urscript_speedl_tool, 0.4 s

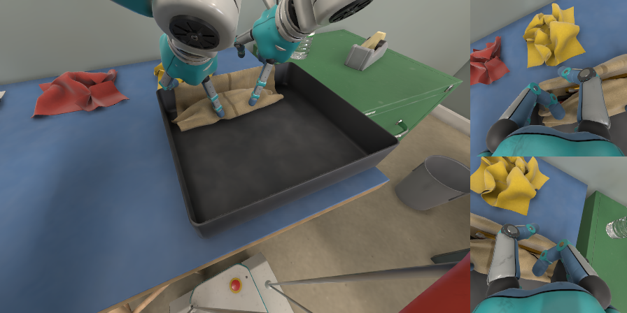R 42 168 407, -32 66 68, 94 31 15, 43, tips 0 -28 123, -17 0 79, 0 28 123, -99 0 106. L -94 171 342, -31 66 68, 73 -29 62, 43, tips 0 28 123, -17 0 79, 0 -28 123, -99 0 106. Base. Head -26 52. Camera 254, 0 78 62, 100 0 0

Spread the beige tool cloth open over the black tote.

speedl(in_tool([0.009, -0.005, 0.003, 0.00, 0.00, 0.00]), a=5) # right
rq_move(169) # right
set_thumb([0.000, 0.000, 0.000]) # right
set_index([0.000, 0.000, 0.000]) # right
set_middle([0.000, 0.000, 0.000]) # right
set_ring([0.000, 0.000, 0.000]) # right
speedl(in_tool([0.011, 0.004, 0.004, 0.00, 0.00, 0.00]), a=5) # left
rq_move(167) # left
set_thumb([0.000, 0.000, 0.000]) # left
set_index([0.000, 0.000, 0.000]) # left
set_middle([0.000, 0.000, 0.000]) # left
set_ring([0.000, 0.000, 0.000]) # left
set_base([0.000, 0.000, 0.000])
set_head([0.00, 0.00])
